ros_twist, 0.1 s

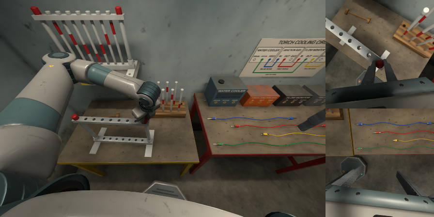R 411 -538 481, 0 0 -100, 0 -100 0, 128. L 463 163 316, 19 23 -95, 77 -64 0, 29. Base. Camera 131 10 828, 64 10 -76, 15 -99 0

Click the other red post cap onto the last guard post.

right_twist: {linear: {x: 0.000, y: 0.000, z: 0.000}, angular: {x: 0.00, y: 0.00, z: 0.00}}
right_gripper: {position: 0.128}
left_twist: {linear: {x: 0.000, y: 0.000, z: 0.000}, angular: {x: 0.00, y: 0.00, z: 0.00}}
left_gripper: {position: 0.000}
cmd_vel: {linear: {x: 0.000, y: 0.000}, angular: {z: 0.00}}
